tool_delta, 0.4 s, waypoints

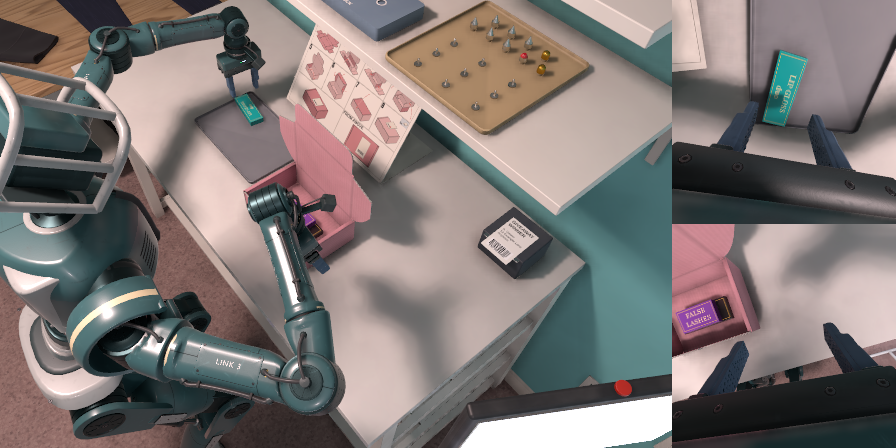R -49 954 615, 29 94 18, 53 0 -85, 88. L -253 1072 1226, -1 100 0, -85 -1 -53, 59. Base. Camera 1965, 0 81 58, 100 0 0

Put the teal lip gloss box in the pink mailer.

R500500500 L503498570500500506497
